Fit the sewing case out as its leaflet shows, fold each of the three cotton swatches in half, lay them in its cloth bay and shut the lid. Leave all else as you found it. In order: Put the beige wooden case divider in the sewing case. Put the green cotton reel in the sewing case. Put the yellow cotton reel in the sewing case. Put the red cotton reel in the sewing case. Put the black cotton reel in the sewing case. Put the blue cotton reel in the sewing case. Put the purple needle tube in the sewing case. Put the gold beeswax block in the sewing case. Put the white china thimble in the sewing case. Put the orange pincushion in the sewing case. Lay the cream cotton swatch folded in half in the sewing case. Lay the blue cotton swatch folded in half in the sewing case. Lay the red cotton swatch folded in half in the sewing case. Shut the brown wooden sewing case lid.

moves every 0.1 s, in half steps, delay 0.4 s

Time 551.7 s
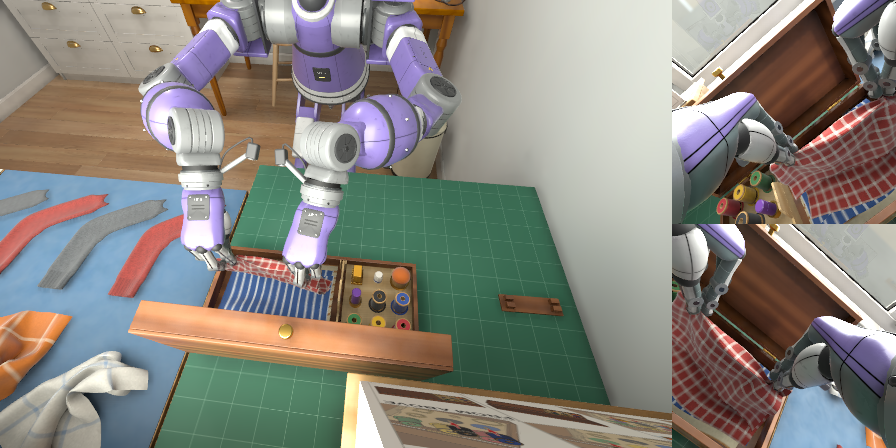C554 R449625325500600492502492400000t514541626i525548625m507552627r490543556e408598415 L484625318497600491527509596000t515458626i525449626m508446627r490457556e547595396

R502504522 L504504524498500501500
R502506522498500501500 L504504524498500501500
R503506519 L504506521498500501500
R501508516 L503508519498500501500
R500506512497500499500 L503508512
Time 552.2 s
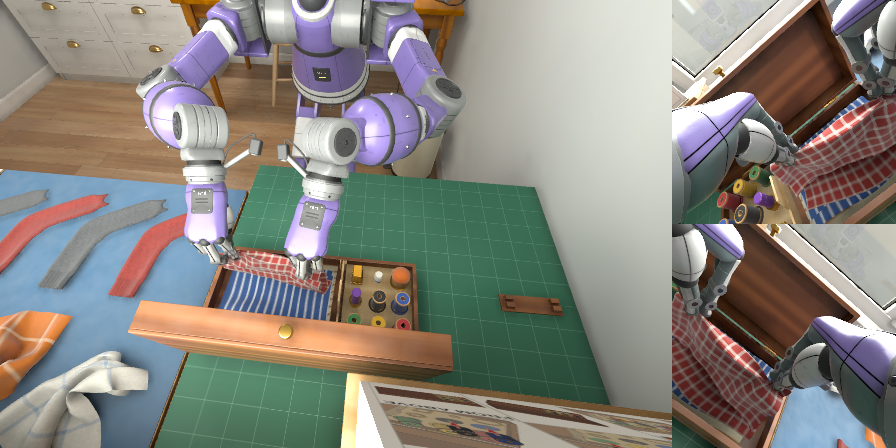C554 R449625329500599489501489401000t514540626i525548625m507552627r490543556e405600417 L485625323497599490527511596000t515458626i525449626m508446627r490457556e551597397

R502506506 L502506506498500501500
R500506500 L502506499
R498508494498500501500 L500506493497500499500
R498508489 L500508488
R499508487497500499500 L497508485
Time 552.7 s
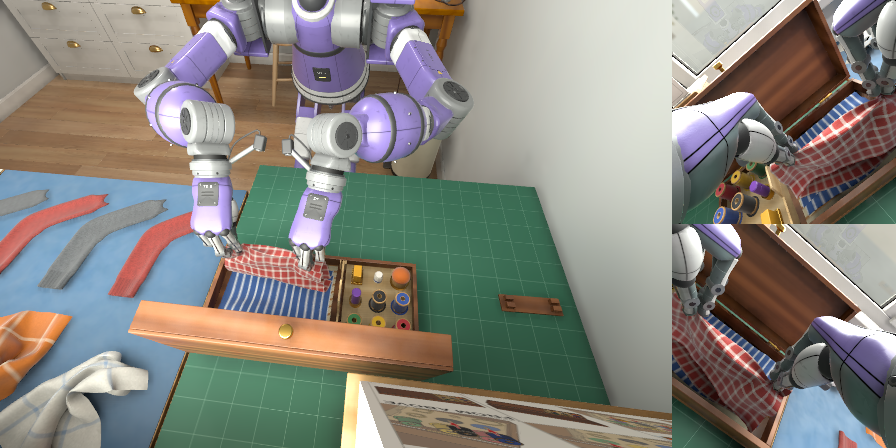C554 R450627333500599487501487401000t514540626i525548625m507552627r490543556e402603419 L486627327496599488527513595000t515458626i525449626m508446627r490457556e555599399

R499508487 L499508484498500501500
R499508487 L500506486
R499506491498500501500 L501506490498500501500
R500506493 L500504493
R498504497497500499500 L500502496498500501500
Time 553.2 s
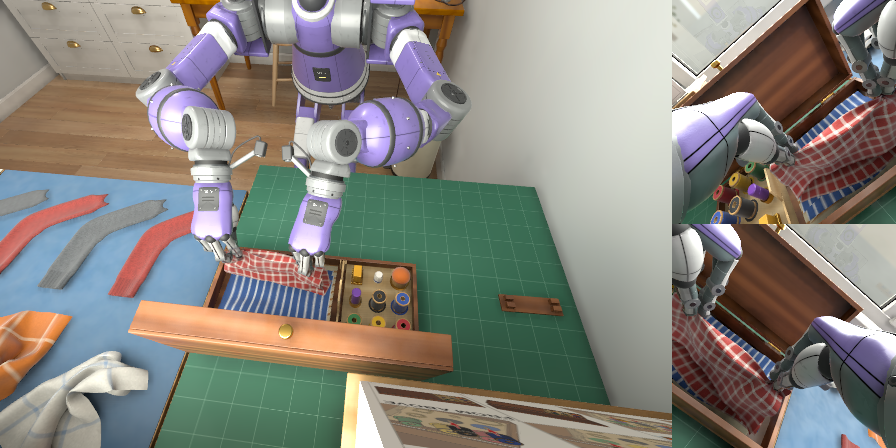C554 R450629330500599486501486401000t514540626i525548625m507552627r490543556e403604418 L485629324496599486527514595000t515458626i525449626m508446627r490457556e553600398

R499502498
hold
hold
hold
hold
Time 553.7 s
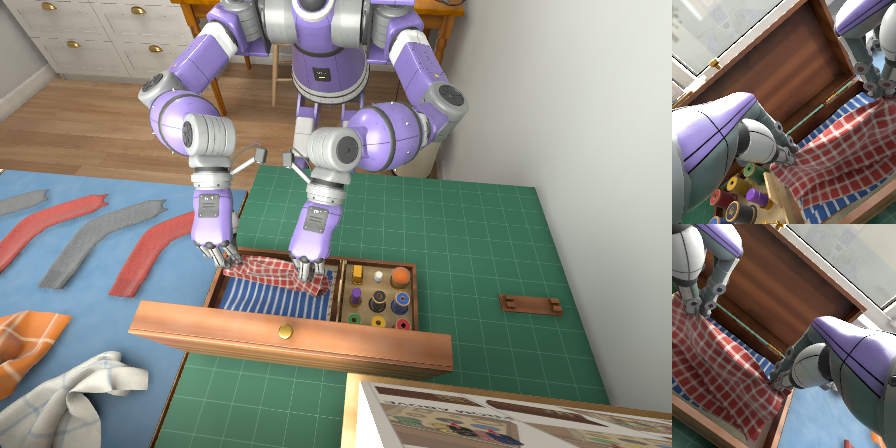C554 R450630329500599484501484401000t514540626i525548625m507552627r490543556e404604418 L485630322495599485527516595000t515458626i525449626m508446627r490457556e553600398

hold
hold
hold
hold
hold
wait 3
